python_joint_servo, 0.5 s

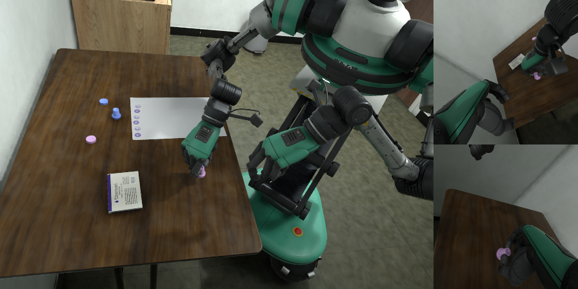R joints 23 38 -27 118 22 -77 32, 497 -175 38, -1 0 -100, 99 11 -1, 6, tips 18 32 106, 18 60 108, 6 45 62, -10 43 56, -22 42 51. L joints 51 18 -39 111 39 -91 13, 494 -8 168, -1 0 -100, -75 67 1, 38, tips 15 -20 124, 24 -73 125, 6 -73 125, -10 -40 66, -21 -39 60. Torso joints 215. Camera 965 86 655, -65 -32 -69, -57 81 16
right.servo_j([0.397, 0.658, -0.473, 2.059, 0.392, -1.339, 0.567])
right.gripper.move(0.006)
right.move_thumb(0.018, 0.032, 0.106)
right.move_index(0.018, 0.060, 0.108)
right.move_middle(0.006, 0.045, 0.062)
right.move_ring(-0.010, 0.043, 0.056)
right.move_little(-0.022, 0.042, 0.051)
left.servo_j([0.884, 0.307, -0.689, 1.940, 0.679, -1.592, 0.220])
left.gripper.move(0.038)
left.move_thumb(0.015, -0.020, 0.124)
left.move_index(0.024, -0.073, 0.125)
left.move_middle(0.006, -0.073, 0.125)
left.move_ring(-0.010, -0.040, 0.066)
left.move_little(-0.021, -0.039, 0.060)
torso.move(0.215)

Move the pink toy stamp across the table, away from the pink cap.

right.servo_j([0.366, 0.649, -0.491, 2.016, 0.358, -1.274, 0.567])
right.gripper.move(0.000)
right.move_thumb(0.018, 0.038, 0.103)
right.move_index(0.020, 0.051, 0.103)
right.move_middle(0.006, 0.044, 0.063)
right.move_ring(-0.010, 0.043, 0.055)
right.move_little(-0.021, 0.041, 0.052)
left.servo_j([0.884, 0.306, -0.689, 1.938, 0.679, -1.591, 0.220])
left.move_index(0.024, -0.074, 0.125)
left.move_ring(-0.010, -0.040, 0.067)
left.move_little(-0.020, -0.039, 0.060)
